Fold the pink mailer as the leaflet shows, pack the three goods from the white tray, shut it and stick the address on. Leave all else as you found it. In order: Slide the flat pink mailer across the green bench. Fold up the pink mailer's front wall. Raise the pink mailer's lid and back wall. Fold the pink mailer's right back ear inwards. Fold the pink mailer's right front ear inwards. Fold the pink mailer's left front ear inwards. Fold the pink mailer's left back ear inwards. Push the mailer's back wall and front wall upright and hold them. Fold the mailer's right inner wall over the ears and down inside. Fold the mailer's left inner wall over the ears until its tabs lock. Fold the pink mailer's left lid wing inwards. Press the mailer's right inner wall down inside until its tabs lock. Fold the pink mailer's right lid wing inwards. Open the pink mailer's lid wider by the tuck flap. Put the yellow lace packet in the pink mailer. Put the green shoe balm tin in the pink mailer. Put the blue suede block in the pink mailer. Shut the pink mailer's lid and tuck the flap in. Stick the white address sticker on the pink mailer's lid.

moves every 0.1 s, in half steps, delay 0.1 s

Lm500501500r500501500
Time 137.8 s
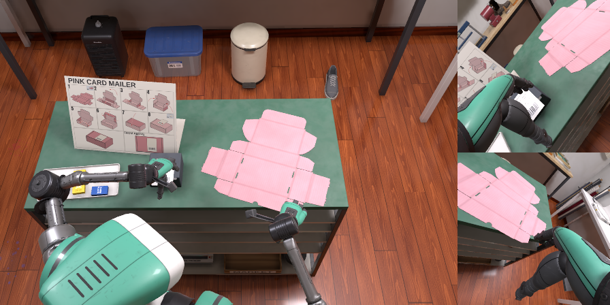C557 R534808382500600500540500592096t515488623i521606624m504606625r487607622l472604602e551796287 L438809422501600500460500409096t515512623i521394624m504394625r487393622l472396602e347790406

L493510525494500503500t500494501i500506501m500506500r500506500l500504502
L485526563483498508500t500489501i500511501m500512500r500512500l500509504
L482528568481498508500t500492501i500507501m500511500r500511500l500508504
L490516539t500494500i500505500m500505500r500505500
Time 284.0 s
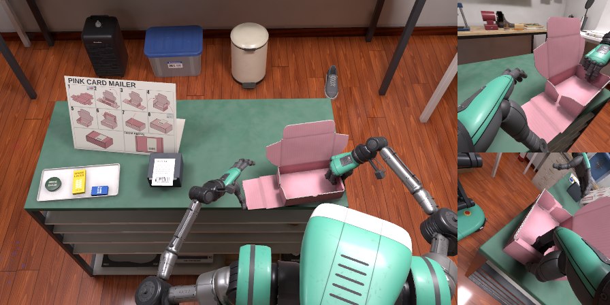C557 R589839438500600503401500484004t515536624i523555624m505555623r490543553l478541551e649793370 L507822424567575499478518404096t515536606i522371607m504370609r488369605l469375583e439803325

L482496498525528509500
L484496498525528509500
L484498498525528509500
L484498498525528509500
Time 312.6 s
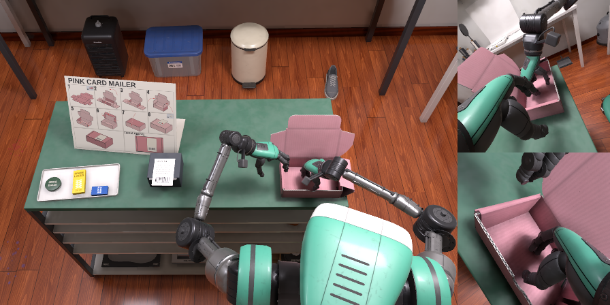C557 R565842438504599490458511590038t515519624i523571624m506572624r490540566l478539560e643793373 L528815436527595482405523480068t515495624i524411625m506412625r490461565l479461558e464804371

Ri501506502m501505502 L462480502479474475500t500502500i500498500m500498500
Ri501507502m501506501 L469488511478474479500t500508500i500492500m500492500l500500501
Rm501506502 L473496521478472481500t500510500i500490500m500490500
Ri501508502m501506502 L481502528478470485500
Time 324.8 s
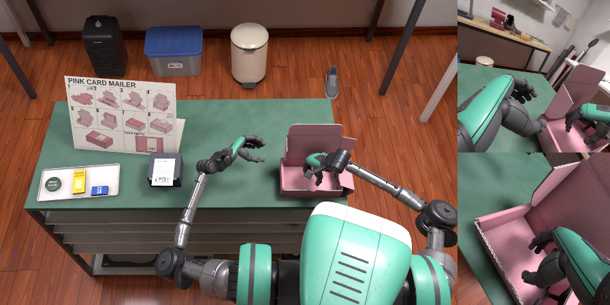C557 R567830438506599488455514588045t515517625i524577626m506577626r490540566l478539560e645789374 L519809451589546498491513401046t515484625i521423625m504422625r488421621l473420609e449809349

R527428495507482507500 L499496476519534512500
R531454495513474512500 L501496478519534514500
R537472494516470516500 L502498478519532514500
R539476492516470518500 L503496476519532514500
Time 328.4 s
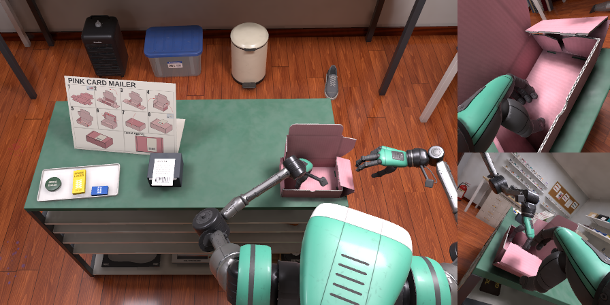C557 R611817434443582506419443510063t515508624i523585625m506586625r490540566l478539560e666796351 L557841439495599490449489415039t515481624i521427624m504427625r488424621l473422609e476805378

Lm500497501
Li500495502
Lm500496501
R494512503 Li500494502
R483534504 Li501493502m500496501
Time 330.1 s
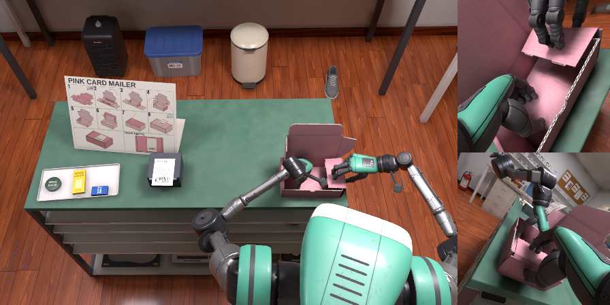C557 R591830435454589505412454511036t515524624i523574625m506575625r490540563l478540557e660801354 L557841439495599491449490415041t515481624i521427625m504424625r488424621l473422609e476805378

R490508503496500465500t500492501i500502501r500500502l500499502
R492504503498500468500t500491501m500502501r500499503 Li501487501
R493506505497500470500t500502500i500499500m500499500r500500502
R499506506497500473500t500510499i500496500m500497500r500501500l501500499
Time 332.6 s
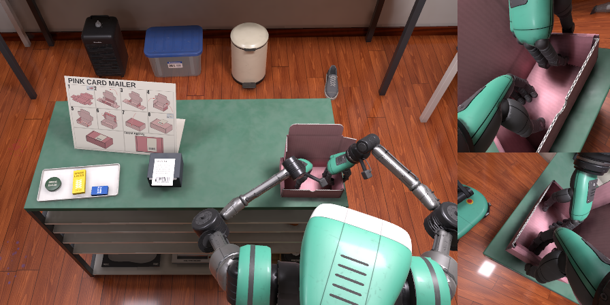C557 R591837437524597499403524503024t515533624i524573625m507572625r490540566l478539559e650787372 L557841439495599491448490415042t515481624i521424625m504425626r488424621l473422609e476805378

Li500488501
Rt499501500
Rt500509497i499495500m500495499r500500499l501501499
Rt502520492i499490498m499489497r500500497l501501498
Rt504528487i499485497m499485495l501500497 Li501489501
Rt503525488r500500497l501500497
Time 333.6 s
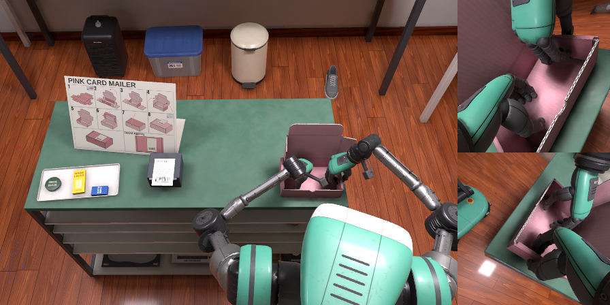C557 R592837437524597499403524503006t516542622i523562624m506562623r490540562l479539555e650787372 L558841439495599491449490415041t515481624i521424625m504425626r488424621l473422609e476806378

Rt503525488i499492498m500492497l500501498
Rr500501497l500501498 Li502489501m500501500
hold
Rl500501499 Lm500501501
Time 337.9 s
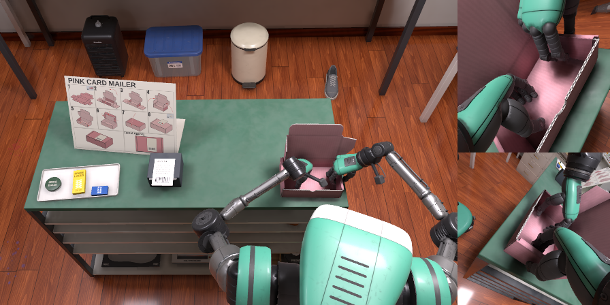C557 R592838438499600504400499503013t516538624i523566624m506564624r490543553l478541552e654792366 L557841439495600491449490415042t515481624i521424626m504424626r488424621l473422609e476805378

hold
Li500503500
hold
hold
Li501504500
hold
hold
hold
hold
hold
Li500504500
hold
hold
Li500505500
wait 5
R508536501t500509497i500498500m500499499r499500505l501500501
R508530501t501517494i499495499m500495498
R508526501t502525489i499491497m500491496r500500504l501500500
R506520501t499492501i501498501m501500502r500498509l500499504
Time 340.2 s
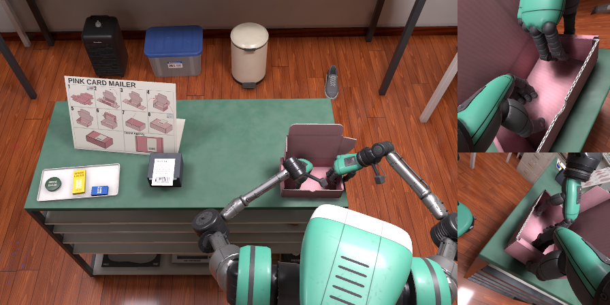C557 R592838438500600504400500503010t516539624i523564624m506563623r490543554l478541552e655791366 L557841439495600491449490415042t515481624i521425625m504425625r488424621l473422609e476805378

R504516500t499489501r500497510 Li501505500
R504510500t499485501i501503502m501504503r500498511
R504506500t500491501i500503501m500503501r500499510l501500502
R504504502t500497500r500500509l501500502
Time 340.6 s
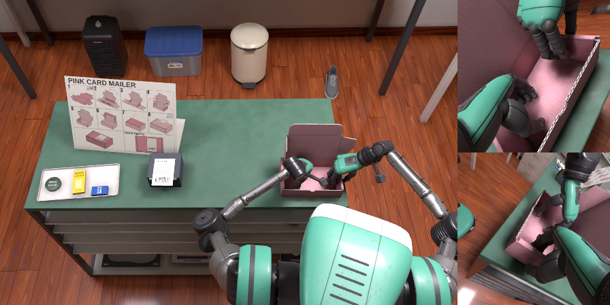C557 R592838438500600502400500503018t515530624i524563625m507563625r490540560l478540556e655791366 L558841439495600491449490415041t515481624i521426625m504425625r488424621l473422609e476805378

R502500502t501499500i500503500m500503500r500500509 Li500503500
R500496502r500502509
Rl500499501
Rr499502503l500499502 Li500502500
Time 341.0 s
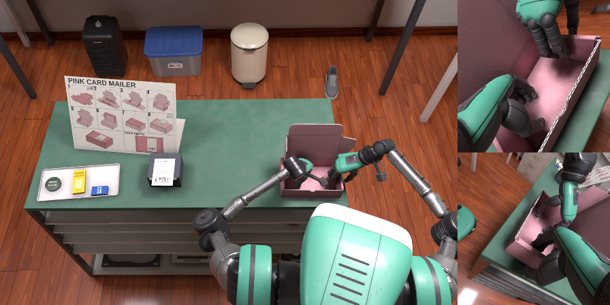C557 R593836437500600501400500503025t515527624i524566626m507567626r490539570l479540558e655791366 L558841439495599491449490415040t515481624i521427625m504425625r488424621l473422609e476805378

Rr499502502
Rm499499499r499501501 Li500501500
Rr500501500
Li500501501
Ri499499499r500500499
R498504502499500492500i499500499r500500498
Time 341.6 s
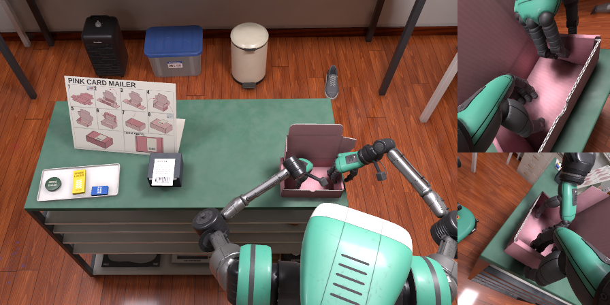C557 R592836437500600500400500503027t515526624i524568626m506568625r490542572l478539560e655790367 L558841439495599491449490415040t515481624i521426625m504425625r488424621l473422609e476805378

R490506501498500480500r500499498 Li500500501
R484506500499500470500t500499500m500500499r500499498
R480508500500500466500r500500498
R486506500499500472500m501501500r500500497
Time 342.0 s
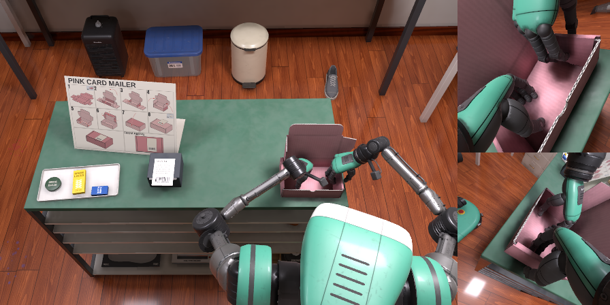C557 R591836437511599499401511503027t515526624i523568625m506568625r490541569l478539560e652789369 L558841439495599491449490415041t515481624i521426625m504425625r488424621l473422609e476805378

Ri501501501
Li500499501
R500502502500500500500r500499499
R500502502t500505500i500501500m500501501
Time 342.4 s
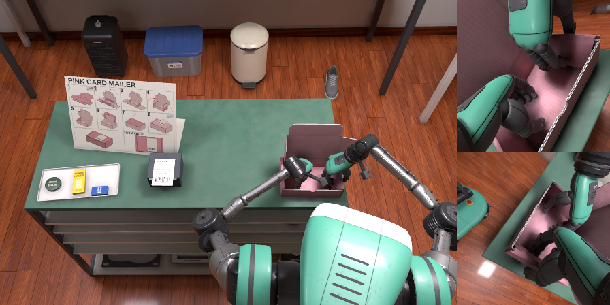C557 R590837437524597499403524503029t515525624i524569626m507569625r490541567l478539560e649787372 L558841439495599491449490415041t515481624i521426625m504425625r488424621l473422609e476805378

hold
Rt500505500 Li500498501
Rt500504500
Rt500505498i500496499m499496498l501500499
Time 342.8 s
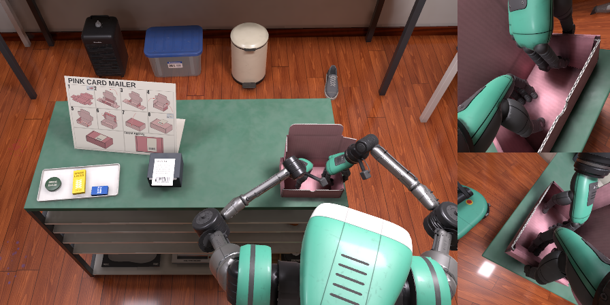C557 R590837437524597499403524503026t515529625i524570626m507570626r490540566l478539560e649787372 L558841439495599491449490415041t515481624i521426625m504425625r488424621l473422609e476805378

Rt501516495i499490498m499490497r500500497l501500497
Rt503526489i498485496m499485494 Li501497501m499499500
Rt503528488i498486496r500500497
Rt503526489m500491497r500500497l501500497
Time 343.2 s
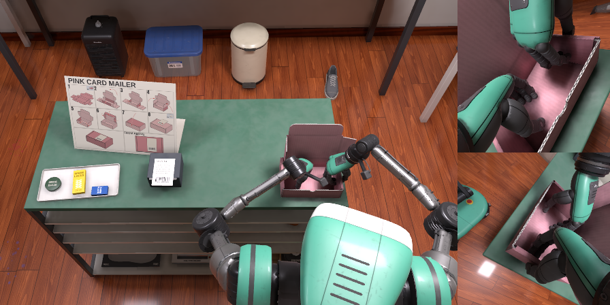C557 R591837437524597499403524503009t516536623i523560623m506560622r490540564l479539557e649787372 L558841439495599491449490415041t515481624i521426625m504425625r488424621l473422609e476805378

Rm500496500 Lm500499501
Rt502524490r500500497 Li501496502
Rt502525489i499493498m500495498r500501497l500500498
Rt502526488m500494498l500500498 Li501495502m501499501
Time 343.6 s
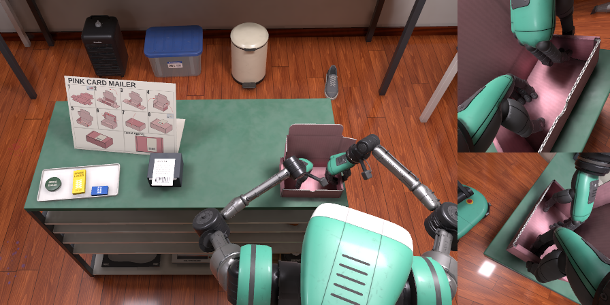C557 R591837437524597499403524503005t515538623i522558623m506558623r490540561l479539555e650787372 L558841439495599491449490415041t515481624i521426626m503425625r488424621l473422609e476805378

Rr500501497l500501498 Li501495501
Rl500501498
Rr500501498 Li501494500
Rl500501499
R492502503500500502500i500493498r500501499
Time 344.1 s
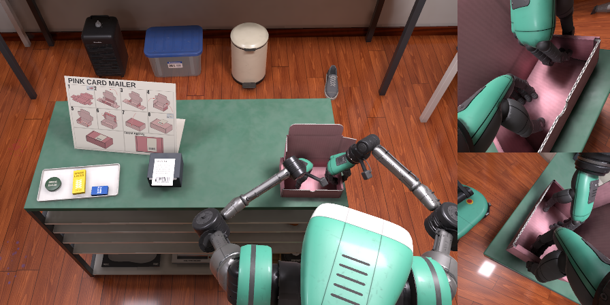C557 R591837437524597499403524503005t515538623i522558623m506558623r490541557l478540552e650787372 L558841439495599491449490415041t515481624i521426625m504424626r488424621l473422609e476805378

R494504501498500514500r500501499l500501499e509502493 Li501494501m500499500
R498506502499498526500 Lm500500501
R502508502500498534500r499502499 Li501494501m500501500
R502510502500500534500
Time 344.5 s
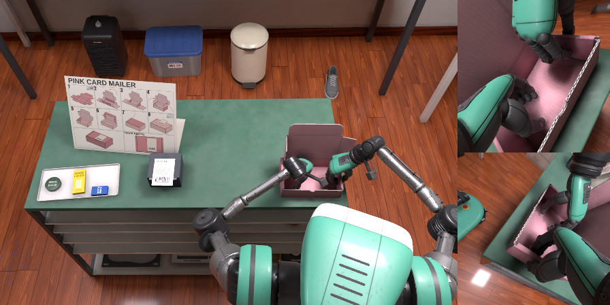C557 R591837437513599500401513503005t515538623i523558624m506558623r490542556l478541551e652787370 L558841439495599491449490415041t515481624i521426625m504424625r488424621l473422609e476805378

R500516502499500522500
R496520502 Li501494501
R494524501500500502500t501524489
R494528501t503523489i498491496m499492496
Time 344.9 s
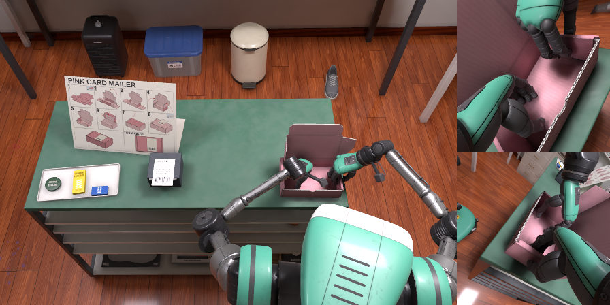C557 R592837437500600501400500503004t516540622i523558624m506558623r489543556l478542551e654791367 L557841439495599491449490415041t515481624i521425625m504425625r488424621l473422609e476805378

R494534501
R494536501
R496534502 Li501495502
hold
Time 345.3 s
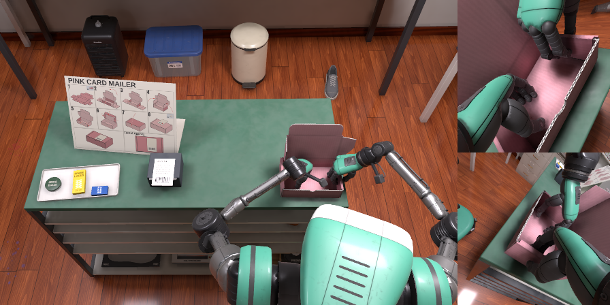C557 R591838437499600501400499504004t515539622i522557623m506557622r489543556l478542551e654791366 L557841439495599491449490415042t515481624i521424625m504425625r488424621l473422609e476805378

Li501496502
Li501496501
hold
hold
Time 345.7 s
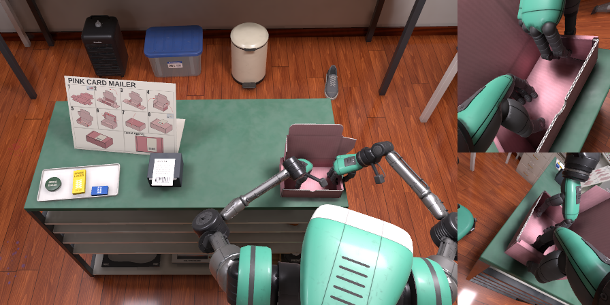C557 R591838437499600502400499504004t515538622i522557623m506557622r489544556l478542551e654791366 L557841439495600491449490415042t515481624i521424626m504425625r488424621l473422609e476805378

R496536502t503521492i499495499m500495499
R496540502t502517494i500496499m500497500
R496544502t502515495i500497500m500498500 Li501496500
R498544502t502514495i500498499m500499500
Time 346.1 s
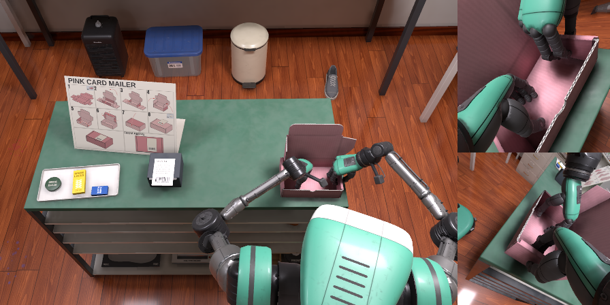C557 R591839437499600502400499503005t515537623i523557623m506557622r489544555l478542550e654791366 L557841439495600491449490415042t515481624i521424626m504425625r488424621l473422609e476805378

Rt501514495i500499500
R500542502t501514496 Li501498501
Rt501513496i500500501m500500501
hold
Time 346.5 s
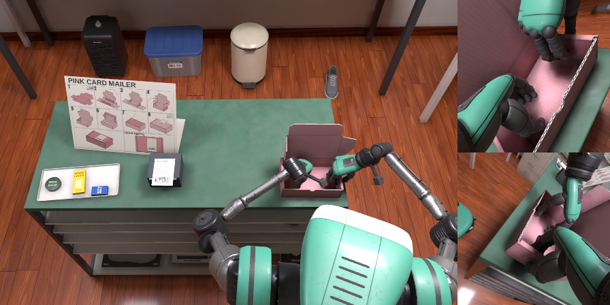C557 R591839437500600503400500503006t516536623i523556623m506557622r489543554l478541550e654792366 L557841438495600491449490415042t515481624i521423625m504425625r488424621l473422609e476805378

Rt501513496m500501500r500500502 Li501499501
Ri500500499
hold
R500540500 Li502499501
R500542500
Rt501513496 Li502500501
Li501500501
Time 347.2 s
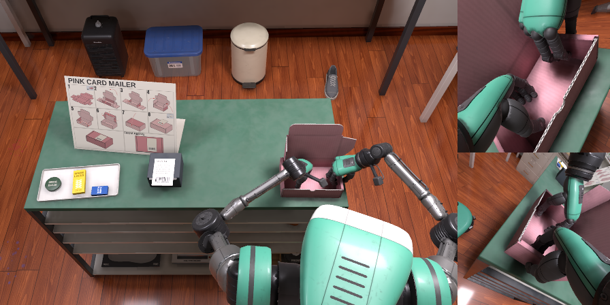C557 R591839437500600504400500503008t516535624i523557623m506558622r490543553l478541550e654792366 L557841439495600491449490415042t515481624i521424626m504425625r488424621l473422609e476805378

R502542500
hold
Li501500500
Rt501516495i500499500m500499500 Li501501500
R502532500t502525490i499494498m500494498r500500503l501500501
R502520500t502527489
R500510500t502524490i499495498m500496498r500500502l500500501
R500500502t501516494i500497499m500497499 Li500501501
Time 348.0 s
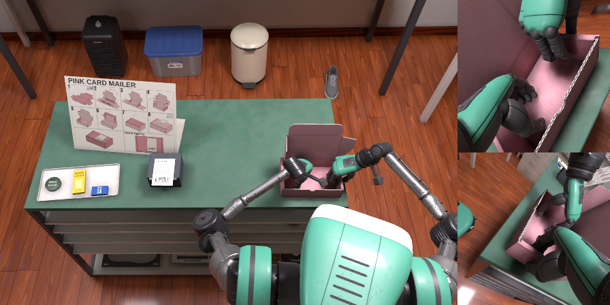C557 R591839437500600503400500503005t516537623i523556623m506556623r490543554l478541551e654792366 L557841439495600491449490415041t515481624i521425625m504425625r488424621l473422609e476805378

R498496502t501505498i500499499m500499499r500500501
R498494502t500499500i500499500m500499500r500500499
R498492502t500499500i500500499m500500499r500500499l501500499
R498490502i500499500m500499500 Li500498501m499498500
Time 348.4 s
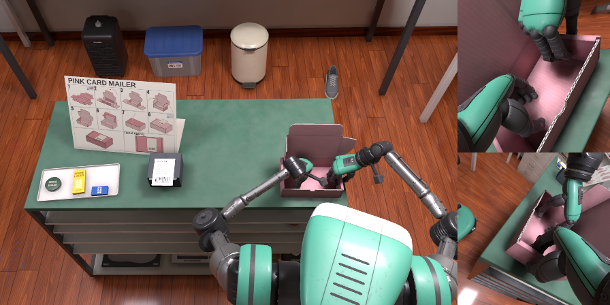C557 R591838437500600501400500503008t515535624i523557623m506557623r490543555l477541551e654792366 L558841439495599491449490415040t515481624i521427625m504426625r488424621l473422609e476805378

R500488502t501501500i500500499m500500499
R500484502t501499499i500502500m500502499
R500482502t500492500i500509501m500509501r500498502l500499503 Li500498501
R500484502t500490500i500511502m500510502r500498506 Lm500500501
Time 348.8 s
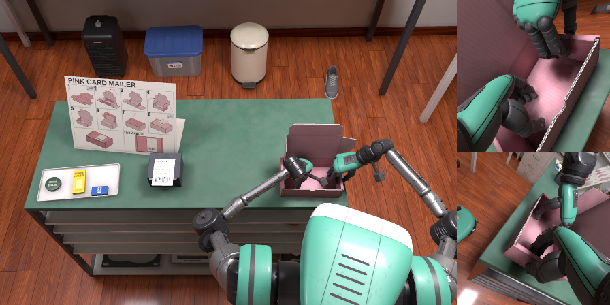C557 R591835437500600500400500503011t516533624i523558623m506558622r490543554l478541550e654791367 L558841439495599491449490415041t515481624i521426625m503424625r488424621l473422609e476805378

R500490502i501508502r500498508l501498506 Li500497502
Rt500497500m500504501l501499503 Lm501500501
Rm500502501
Rr500500502l500500502
